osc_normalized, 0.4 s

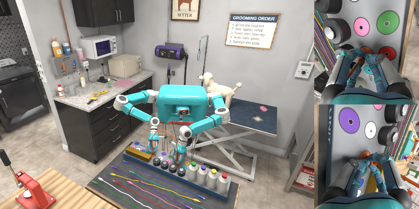R 475 -200 977, 65 3 -76, 50 -76 41, 1, tips 0 1 121, 13 0 122, 0 16 123, -6 0 125. L 551 -28 977, 30 -22 -93, -94 -24 -25, 4, tips 0 2 122, 12 0 121, 0 -16 122, -6 0 122. Base. Camera 1474 -58 1923, -87 -10 -48, -11 99 -1

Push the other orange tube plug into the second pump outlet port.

[0.005, -0.001, 0.016, 0.000, 0.000, 0.000, 1.00, 0.000, 0.000, 0.000, 0.000, 0.000, 0.000, 0.000, 0.000, 0.000, 0.000, 0.000, 0.000, 0.004, -0.004, 0.017, 0.000, 0.000, 0.000, 1.00, 0.000, 0.000, 0.000, 0.000, 0.000, 0.000, 0.000, 0.000, 0.000, 0.000, 0.000, 0.000, 0.000, 0.000, 0.000]
